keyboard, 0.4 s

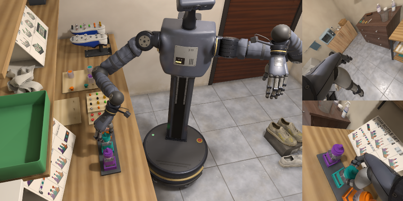R -225 1063 877, 0 100 0, -72 0 -69, 38, tips 15 20 124, 25 73 125, 6 73 125, -10 43 56, -22 42 50. L 498 712 867, 0 100 0, 15 0 99, 96, tips 15 12 123, 21 -106 124, 4 -106 125, -13 -107 122, -28 -104 102. Base. Camera 1184, 1 68 74, 100 -1 0

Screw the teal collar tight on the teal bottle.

R> r1 e8 x15
